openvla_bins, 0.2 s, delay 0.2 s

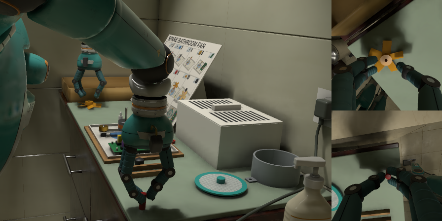R -37 146 685, -6 97 25, -96 1 -27, 2, tips 0 -11 146, 12 9 147, -12 9 147. L -275 -62 1372, -5 97 25, 97 11 -22, 37, tips 0 28 146, 12 -26 146, -12 -26 147. Base. Camera 362, 6 -97 -25

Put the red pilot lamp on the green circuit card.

128 115 127 128 127 128 0 128 127 129 128 127 128 128 128 128 128 128 128 128 128 128 74 128 128 128 128 128 128 128 128 128 128 128 128
